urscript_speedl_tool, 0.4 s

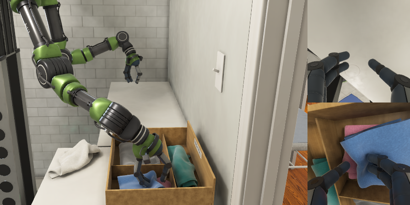R 9 543 851, 20 98 1, -98 20 -8, 32, tips 0 -25 146, 12 25 147, -12 24 147. L -110 459 1729, 3 100 -2, 76 -4 -65, 36, tips 0 27 145, 12 -26 147, -12 -26 147. Base. Camera 602, 0 32 95, 100 -1 0

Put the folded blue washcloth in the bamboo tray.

speedl(in_tool([0.000, -0.023, -0.001, 0.22, 0.00, 0.00]), a=5) # right
rq_move(192) # right
set_thumb([0.000, 0.000, 0.000]) # right
set_index([0.000, -0.005, -0.004]) # right
set_middle([0.000, 0.000, -0.002]) # right
speedl(in_tool([0.000, 0.000, 0.000, 0.00, 0.00, 0.00]), a=5) # left
rq_move(182) # left
set_thumb([0.000, 0.000, 0.000]) # left
set_index([0.000, 0.000, 0.000]) # left
set_middle([0.000, 0.000, 0.000]) # left
set_base([0.000, 0.000, 0.000])
